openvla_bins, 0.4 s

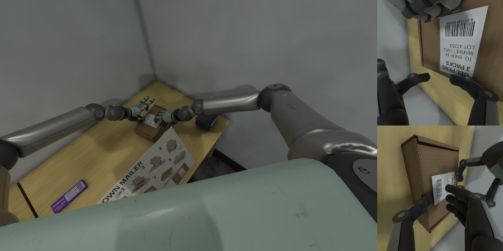R -171 -30 777, -68 12 72, -62 -62 -48, 27, tips 0 -26 145, 23 19 147, 0 19 147, -23 19 147. L -275 -76 815, 35 -7 93, -39 89 22, 35, tips 0 27 129, 23 -103 129, 0 -26 131, -23 -99 132. Base. Head -12 58. Camera 1537, 0 -53 -85

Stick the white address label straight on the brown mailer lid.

179 107 114 134 116 137 66 128 129 128 128 132 128 128 132 128 128 132 128 125 134 134 80 101 133 85 128 128 128 128 128 128 128 128 128 128 128 128 128 128 128 128 128
